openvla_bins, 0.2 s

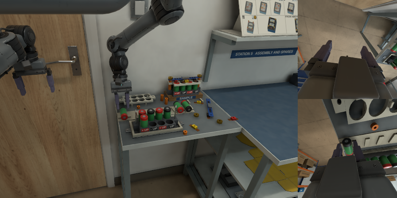R -127 34 872, 5 97 24, 97 -11 22, 37. L -444 -36 717, -2 87 49, 95 -13 27, 94. Base. Camera 507, 2 -87 -49

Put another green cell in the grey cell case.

127 136 133 128 128 128 100 128 128 128 128 128 128 255 128 128 128
